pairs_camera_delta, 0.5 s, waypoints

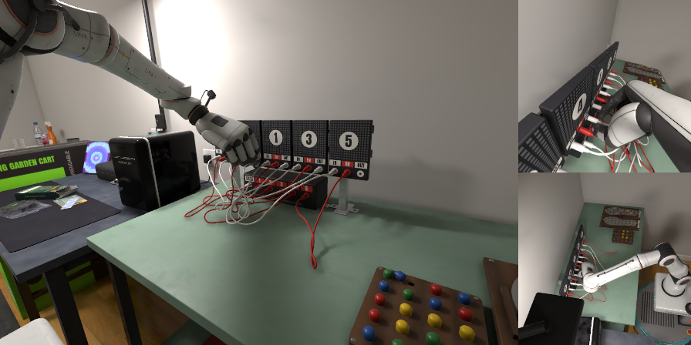R -35 -26 782, 33 77 55, 81 8 -59, 3, tips 33 50 176, 31 87 180, 9 62 105, -14 57 94, -30 56 85. Base. Camera 1097, -6 -96 -28

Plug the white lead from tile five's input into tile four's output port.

position x=+0 y=+0 z=+1 rotation rx=-0.1 ry=+0.0 rz=+0.9 grip=-3 thumb thumb_x=+2 thumb_y=-4 thumb_z=+5 index index_x=-1 index_y=-9 index_z=-2 middle middle_x=+0 middle_y=+0 middle_z=-1 ring ring_x=+0 ring_y=-1 ring_z=+0 little little_x=+0 little_y=+0 little_z=+0 | base forward=+0 left=+0 turn_left=+0.0
